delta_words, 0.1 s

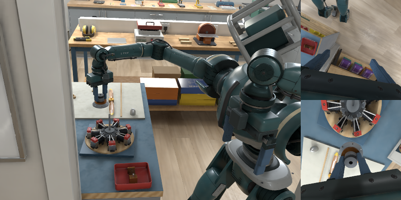R -193 595 1111, 0 100 0, -77 0 -64, 33. L 234 392 501, 0 100 0, 34 0 -94, 110. Base. Camera 743, 3 47 88, 100 -6 0

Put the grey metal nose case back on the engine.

R right 23 up 29 near 54 cw 3 close 33 L right 0 B500500500
